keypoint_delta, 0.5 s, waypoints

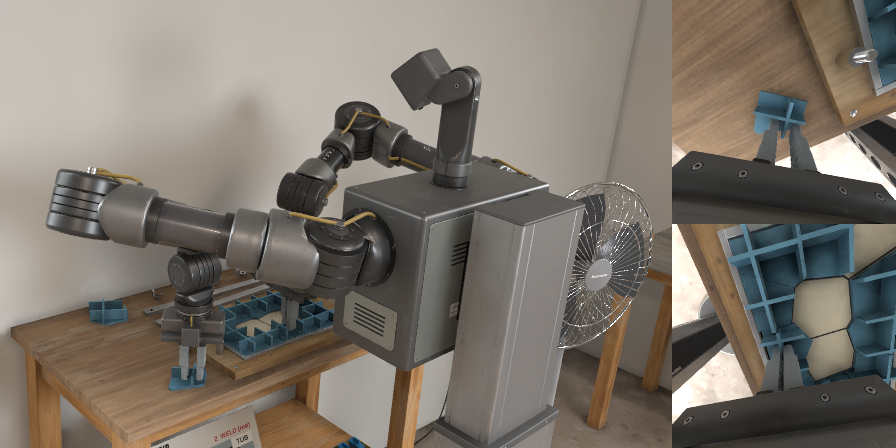R -39 763 1511, 0 100 1, -69 -1 72, 3. L -207 780 1314, 0 100 0, 100 0 4, 17. Base. Camera 808, 3 33 94, 100 -8 0

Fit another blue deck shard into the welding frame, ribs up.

R503505496497499504503499498 L500506501 B500500500
